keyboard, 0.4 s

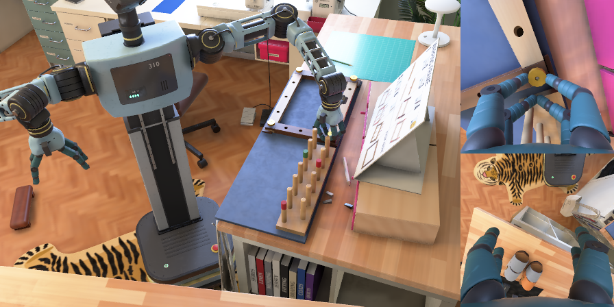R -531 831 866, 0 100 0, 94 0 34, 112, tips 19 -66 131, 19 66 131, -19 66 131, -19 -66 131. L 247 1081 1199, 0 100 0, 71 0 -71, 21, tips 18 18 130, 19 -19 131, -19 -6 126, -19 6 126. Base. Camera 2049, -6 69 73, 100 9 0

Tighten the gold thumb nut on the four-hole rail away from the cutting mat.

L> a1 w16 e51 x15
